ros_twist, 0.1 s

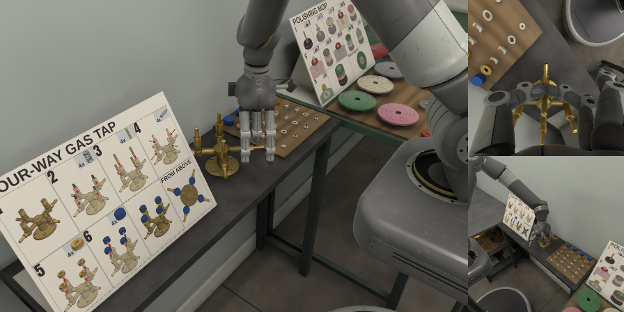R 531 -73 100, 3 2 -100, -70 71 0, 0, tips 0 -12 158, 30 94 176, 0 7 160, -30 94 177. Base. Camera 8 666 727, 49 -62 -61, -79 -62 0

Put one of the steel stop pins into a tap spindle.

twist: {linear: {x: -0.001, y: 0.001, z: 0.012}, angular: {x: -0.09, y: 0.12, z: 0.00}}
gripper: {position: 0.000}
thumb: {thumb_x: 0.000, thumb_y: 0.000, thumb_z: 0.000}
index: {index_x: 0.000, index_y: 0.000, index_z: 0.000}
middle: {middle_x: 0.000, middle_y: 0.000, middle_z: 0.000}
ring: {ring_x: 0.000, ring_y: 0.000, ring_z: 0.000}
cmd_vel: {linear: {x: 0.000, y: 0.000}, angular: {z: 0.00}}
